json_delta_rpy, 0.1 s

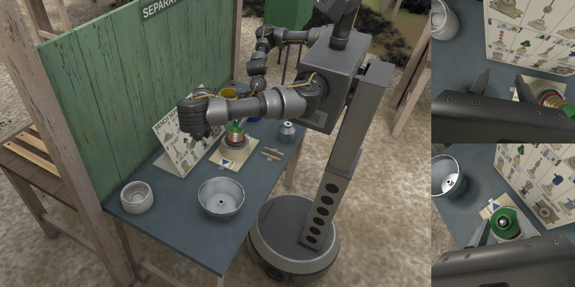R 402 88 202, 24 52 -82, 91 -41 0, 57. L 483 319 213, 34 1 -94, 2 -100 0, 54. Base. Camera -134 1179 1194, 37 -62 -69, -86 -52 0

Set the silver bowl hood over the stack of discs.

{"right": {"grip": 0.65}}
